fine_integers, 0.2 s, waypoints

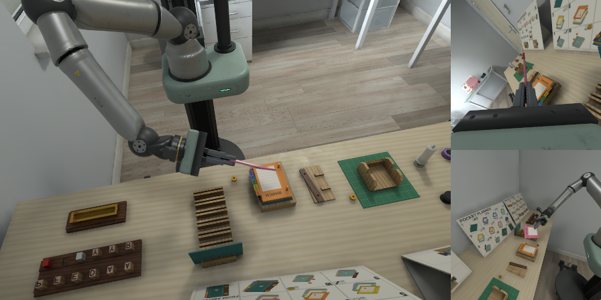R 515 78 171, 27 93 -26, 71 -37 -60, 3. Base. Camera 911 45 717, -62 4 -78, 15 99 -8
51464,7832,17072,-18254,-5853,-8156,307,0,0,0

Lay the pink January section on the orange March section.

50835,10059,16172,-17954,-2993,-7994,22,0,-6,-1
